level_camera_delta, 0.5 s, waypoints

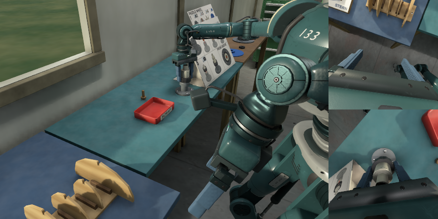R 94 461 1080, 4 100 -6, -83 0 -56, 58. L 70 317 295, -41 91 4, 37 13 92, 110. Base. Camera 538, 0 51 86, 100 1 0

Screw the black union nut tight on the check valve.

R500500501501624499490 L500500500 B500500500
